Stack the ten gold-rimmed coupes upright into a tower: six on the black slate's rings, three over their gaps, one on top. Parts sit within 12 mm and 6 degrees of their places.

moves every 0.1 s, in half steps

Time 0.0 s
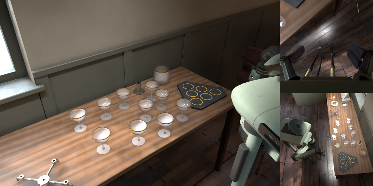C533 R641675505491599508599509506120e702644435

hold
R500494500
R500482500e500482500
R500466500e500466500
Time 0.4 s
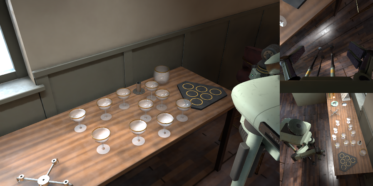C533 R641673505491599508599509506120e702642435

R500454500e500456500
R500450500e499454502
R500450500e499452502
R500454500e500454500
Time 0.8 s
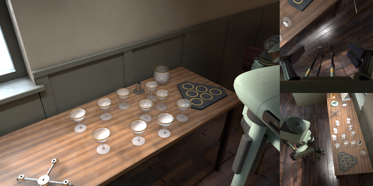C533 R641661505491599508599509506120e702632435

R500460500e500458500
R500466500e501462498
R500480500e501472498
hold
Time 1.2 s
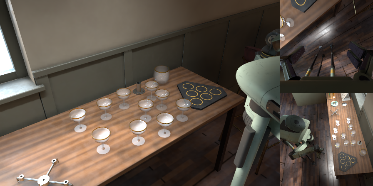C533 R641655505491599508599509506120e702624435

R500500500
hold
hold
hold
B500498504
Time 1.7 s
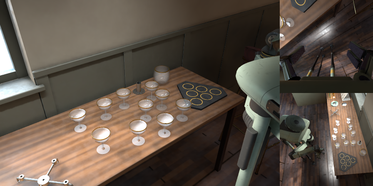C533 R641655505491599508599509506120e702624434

B500494515
B500488530
B500481545
B501477556
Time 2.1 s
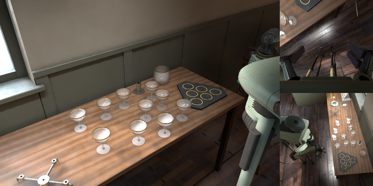C533 R635655507490599508599509514120e702624441

B501473564
B501472568
B501473566
B501475560
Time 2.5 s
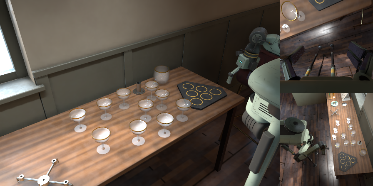C533 R621655509489599506594509533120e699624458

B501480549
B500485538
B500492522
hold
